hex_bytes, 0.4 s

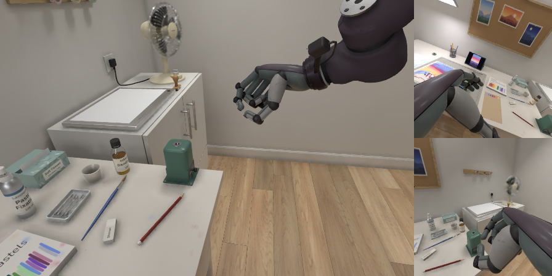R 58 215 463, -66 74 -9, -41 -26 87, 2, tips 16 28 121, 17 54 122, 7 35 79, -9 32 69, -22 32 62. L 3 135 5, -21 60 77, 96 -4 28, 114, tips 15 24 137, 21 -109 141, 4 -109 141, -13 -110 136, -28 -111 118. Camera 1194, -3 50 87, 100 6 0

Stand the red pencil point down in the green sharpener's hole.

95A780C837866EA655F8A7FF7C981A7EE86482B8017FE8228037FC8258008008218007FA801800800800000800800800800800800800800800800800800800800800
